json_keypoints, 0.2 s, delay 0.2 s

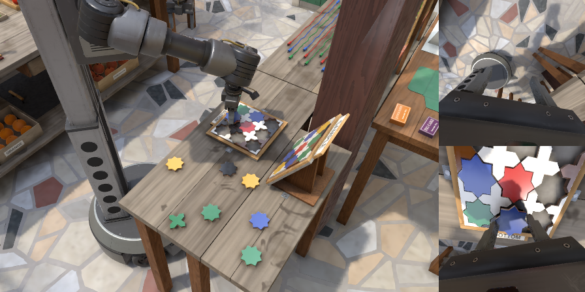R 452 -91 849, 0 0 -100, -40 -92 1, 60. L 319 380 983, 0 0 -100, 95 -30 0, 80. Base. Camera 192 -1136 1879, 13 65 -75, 98 -19 0
{"right": {"points": [452.0, -90.2, 968.8, 467.5, -54.2, 848.5, 435.5, -127.4, 849.0]}, "left": {"points": [319.5, 380.3, 1103.0, 366.5, 364.7, 982.9, 271.5, 394.8, 983.1]}, "base": [0.0, 0.0, 0.000]}

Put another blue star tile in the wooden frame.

{"right": {"points": [453.1, -88.4, 966.2, 466.3, -57.3, 846.2, 439.3, -119.3, 846.2]}, "left": {"points": [319.3, 379.5, 1103.4, 366.4, 363.9, 983.3, 271.3, 394.0, 983.5]}, "base": [0.0, -0.1, 0.000]}
